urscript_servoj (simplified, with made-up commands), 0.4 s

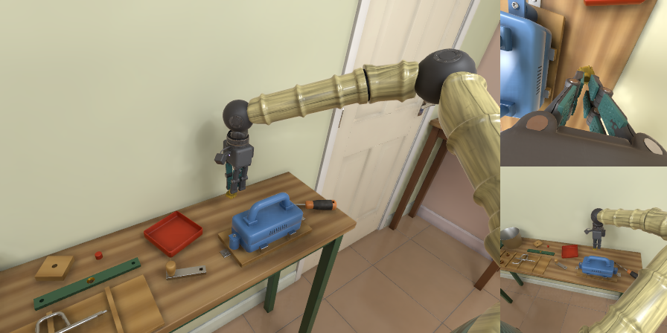R joints 118 41 51 97 -71 -69 -42, 789 -248 972, 0 -1 -100, 100 -5 0, 11. Torso joints 646. Base. Camera 191 196 1514, 65 -54 -53, -60 -80 7
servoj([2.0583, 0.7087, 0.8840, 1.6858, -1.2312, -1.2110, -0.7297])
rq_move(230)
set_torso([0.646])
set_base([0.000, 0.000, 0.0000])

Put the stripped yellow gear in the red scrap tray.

servoj([2.0317, 0.5754, 0.9260, 1.6706, -1.2008, -1.1890, -0.6199])
rq_move(237)
set_base([0.000, 0.000, 0.0002])
